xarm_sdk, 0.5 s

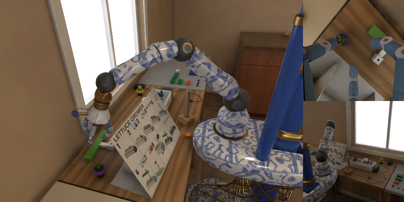R 611 310 197, 29 16 -94, 23 -97 -10, 65, tips 0 -40 147, 35 20 146, -35 20 147. Base. Camera 174 867 757, 27 -81 -52, -96 -29 -4
arm.set_servo_cartesian([610.7, 309.9, 197.2, -174.0, -18.8, 11.2])
arm.set_gripper_position(390)
arm.move_thumb(0.0, -40.4, 146.8)
arm.move_index(35.3, 20.5, 146.5)
arm.move_middle(-35.1, 20.3, 146.6)
base.move(0.0, 0.0, 0.0)

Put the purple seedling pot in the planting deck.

arm.set_servo_cartesian([599.5, 341.0, 118.0, -178.3, -17.0, 28.5])
arm.move_index(35.4, 20.5, 146.4)
arm.move_middle(-35.6, 21.0, 146.5)
base.move(0.0, 0.1, 0.0)
